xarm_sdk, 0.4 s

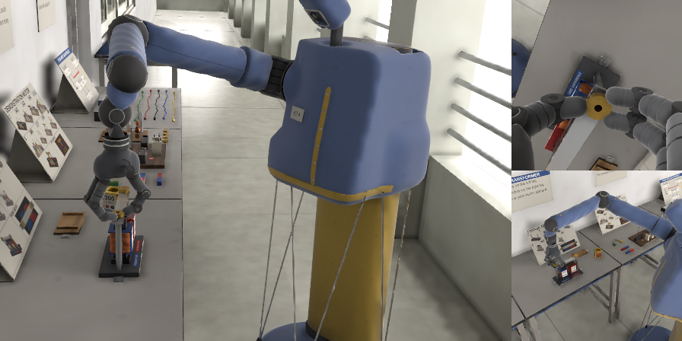R 858 27 156, 0 0 -100, 98 -18 0, 18, tips 0 -22 158, 15 19 159, -15 18 159. Base. Camera 1590 1278 780, -65 -69 -33, -74 68 4
arm.set_servo_cartesian([858.5, 26.5, 156.2, -179.8, 0.2, 79.4])
arm.set_gripper_position(99)
arm.move_thumb(0.0, -21.8, 158.5)
arm.move_index(15.2, 18.8, 158.8)
arm.move_middle(-15.2, 18.1, 158.5)
base.move(0.0, 0.0, 0.0)

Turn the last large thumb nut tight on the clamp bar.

arm.set_servo_cartesian([859.5, 26.2, 155.4, -179.9, 0.2, 78.9])
arm.set_gripper_position(147)
arm.move_thumb(0.0, -25.7, 158.6)
arm.move_index(15.2, 23.9, 158.8)
arm.move_middle(-15.2, 23.1, 158.5)
base.move(0.0, -0.1, 0.0)
